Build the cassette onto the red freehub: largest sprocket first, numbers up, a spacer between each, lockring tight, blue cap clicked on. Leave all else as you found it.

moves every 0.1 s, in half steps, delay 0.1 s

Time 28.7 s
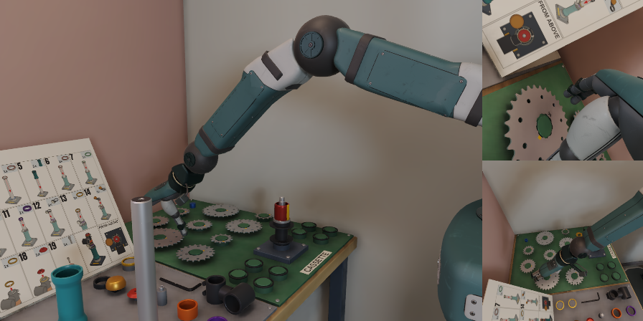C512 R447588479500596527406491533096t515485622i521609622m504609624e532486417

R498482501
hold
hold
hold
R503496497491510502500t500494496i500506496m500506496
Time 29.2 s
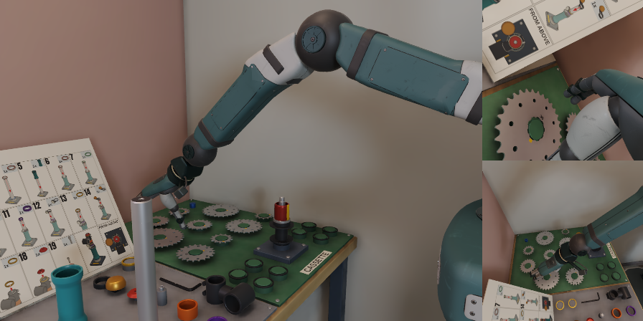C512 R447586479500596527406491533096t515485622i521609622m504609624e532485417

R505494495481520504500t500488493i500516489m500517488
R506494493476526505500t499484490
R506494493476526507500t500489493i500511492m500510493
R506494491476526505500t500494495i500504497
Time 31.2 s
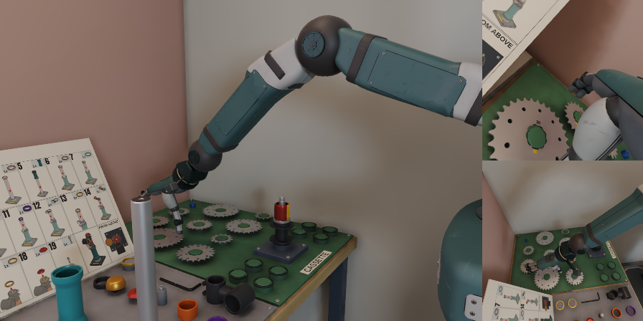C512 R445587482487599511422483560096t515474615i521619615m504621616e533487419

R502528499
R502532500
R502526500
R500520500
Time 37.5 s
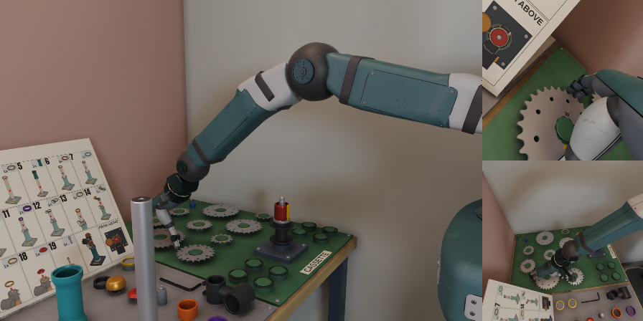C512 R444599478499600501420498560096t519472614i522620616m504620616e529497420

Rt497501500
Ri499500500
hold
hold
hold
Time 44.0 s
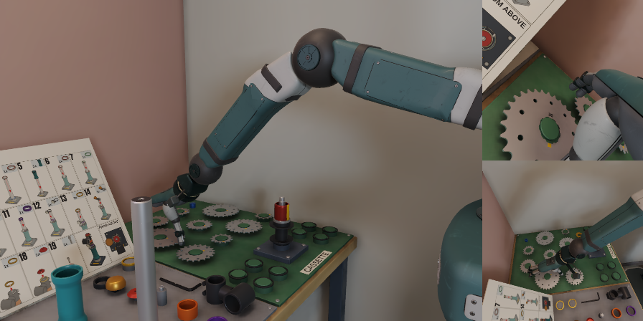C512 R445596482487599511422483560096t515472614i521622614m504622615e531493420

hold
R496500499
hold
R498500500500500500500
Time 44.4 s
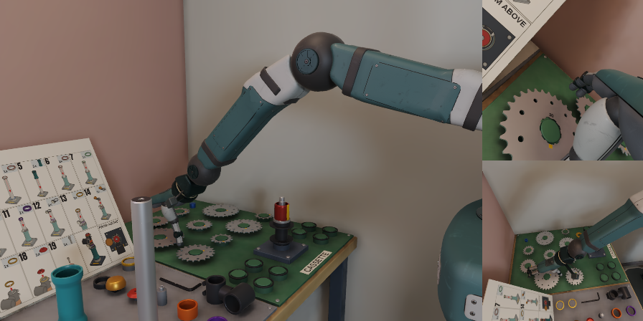C512 R444596482486598511422483560096t515472614i521622614m504622615e531493420

R500500500
hold
hold
R499500498
R499500496
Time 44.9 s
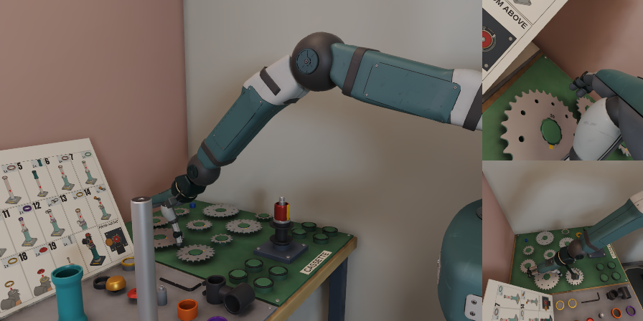C512 R444596482486599510422483560096t515472614i521622614m504622615e531493420

R504500493
R511502490499500498500
R507506489496500493500
R498512491491498488500
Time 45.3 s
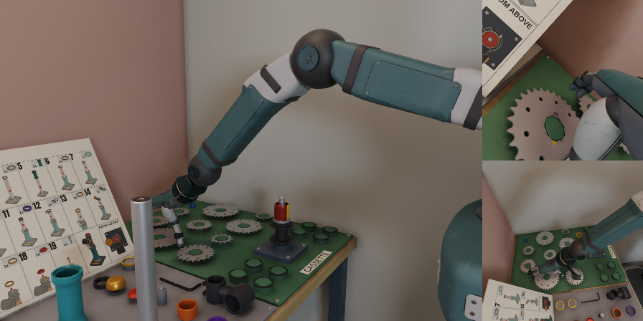C512 R445596480488599509421485560096t515472614i521622614m504622615e531492420

R493516494488498483500
R493514496489498485500
R497508497494500490500
R499502498497500497500
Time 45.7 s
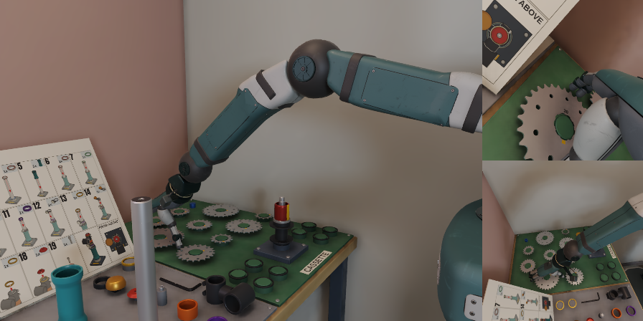C512 R445599479498600502420498560096t515472614i521622614m504622615e529497420

hold
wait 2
Rt500505504i500495504m500496504
hold
Ri500495504m500495504
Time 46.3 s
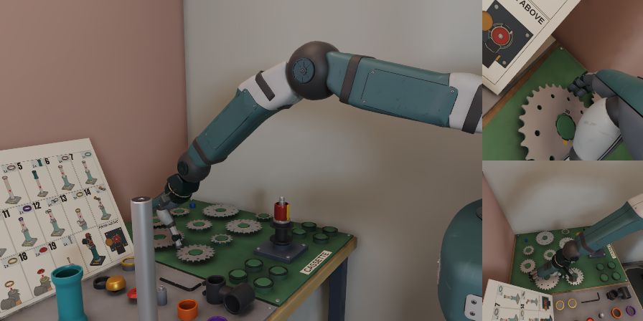C512 R445599478498600501420498560096t515474615i521620616m504621617e529497420

Rt500502501i500494504m500494504
Ri500493504m500494504
Rt500502500i500497501m500494503
Rt500499499i500497501m500498500
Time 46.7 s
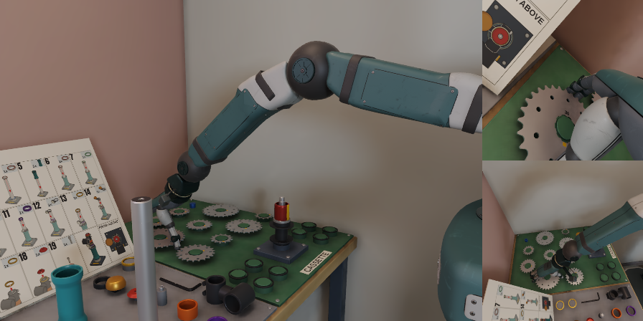C512 R444599478498600501420498560096t515477617i521614620m504614622e529497420

Rt500503501i500496502m500498500
Rt500507502i500493503m500497500
Rt500509503i499492503m500496501
hold
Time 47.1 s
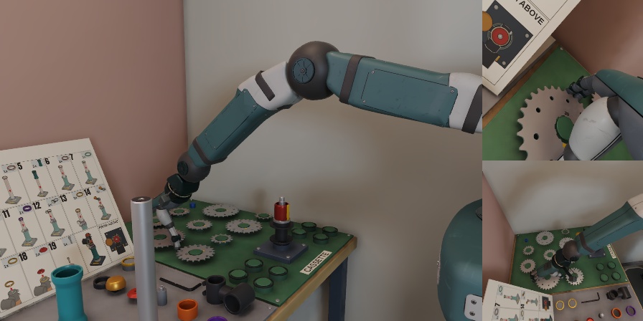C512 R444599478498600501420498560096t516479618i522613620m504614621e529497420

Ri499492503m500495501
Rt499505502
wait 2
R500500502
hold
R500496502
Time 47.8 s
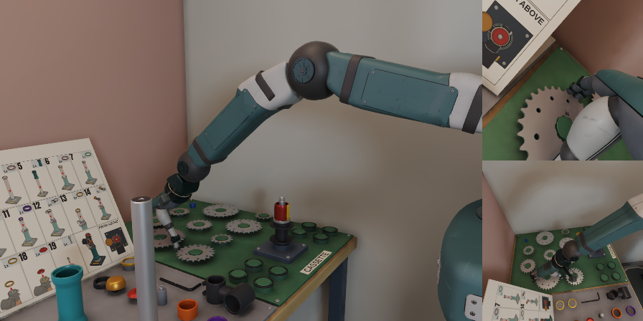C512 R444599478498600501420498560096t516480618i521613620m504613621e529497420

R500492502
hold
hold
R500498500t498505501i500492503
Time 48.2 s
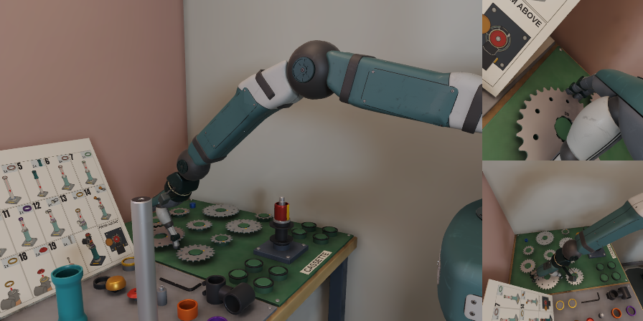C512 R444598479498600501420498560096t516480618i521613620m504613621e529497420

hold
hold
hold
hold
R500484500
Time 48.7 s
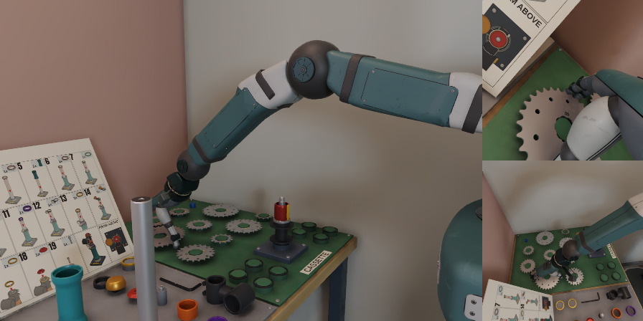C512 R444598479498600501420498560096t515481618i521613620m504613621e529497420

R504470499
R519454496
R537446492500502500500
R556444488500504500500
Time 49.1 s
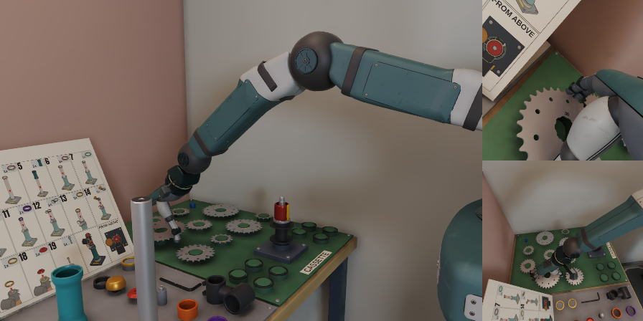C512 R448590478498600501420498560096t515481618i521613620m504613621e532487418

R571448488500506500500
R577452487500506500500
R577452485500506500500
R577452485500506500500
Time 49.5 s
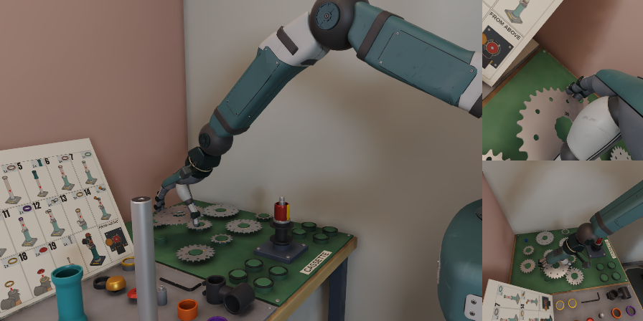C512 R461580475497600502423497563096t515481618i521613620m504613621e541470415

R579452486500506500500
R579454486500506498500
R579454486500506498500
R579454486500508500500
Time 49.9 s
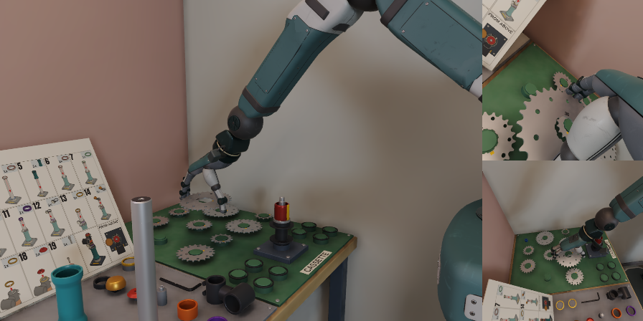C512 R480569471497600503426496567096t515481618i521613620m504613621e553457410

R579456486500508500500
R577468487500508498500
R573480488499508498500
R570490490498508500500
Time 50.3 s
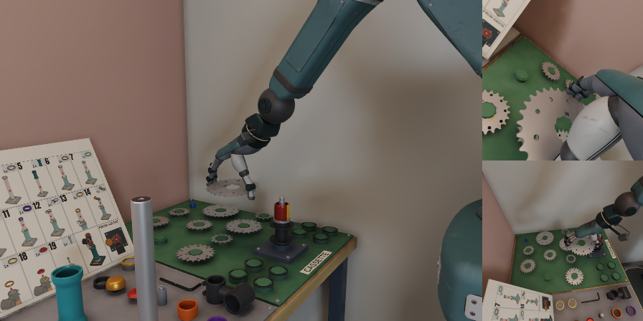C512 R494563468497600504430495571096t515481618i521613620m504613621e563448403

R568496489500508500500
R568500489500508500500
R566502489498510500500
R564506490499510498500
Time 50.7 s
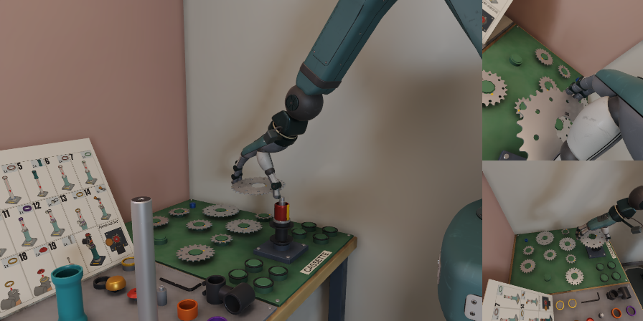C512 R510562465497600504435495576096t515481618i521613620m504613621e570444400

R556512490500508498500
R538522495
R519530498
R506534501
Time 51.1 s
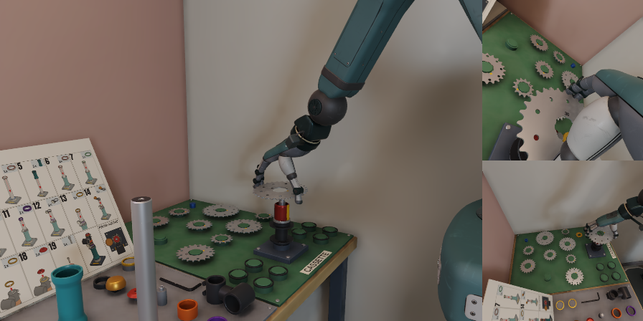C512 R518565463497600504438495578096t515481618i521613620m504613621e572444400

R501530502
R501518502
hold
hold
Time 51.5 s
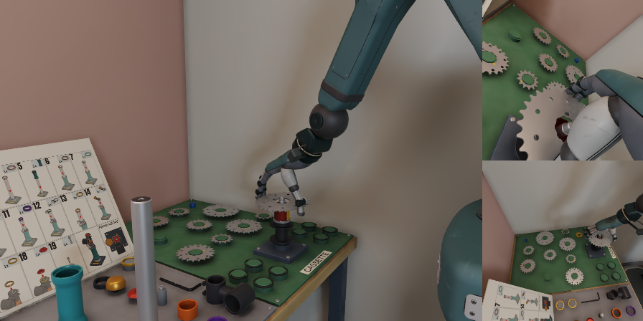C512 R519571463498600504438496578096t515481618i521613620m504613621e570446403

hold
R500502500
R500504500
R500508500
